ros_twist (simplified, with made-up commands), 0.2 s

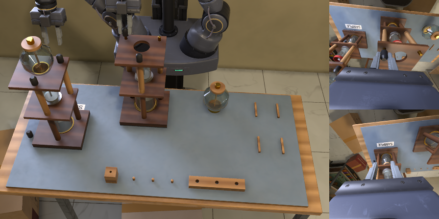R 315 -399 319, 26 0 -97, 0 100 0, 38. L 327 -127 398, 26 0 -96, 0 100 0, 21. Base. Camera 1317 86 1280, -60 -5 -80, -7 100 0

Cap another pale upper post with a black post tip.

right_twist: {linear: {x: 0.000, y: 0.000, z: 0.000}, angular: {x: 0.00, y: 0.00, z: 0.00}}
right_gripper: {position: 0.038}
left_twist: {linear: {x: 0.001, y: -0.001, z: -0.026}, angular: {x: 0.00, y: 0.00, z: 0.00}}
left_gripper: {position: 0.000}
cmd_vel: {linear: {x: 0.000, y: 0.000}, angular: {z: 0.00}}
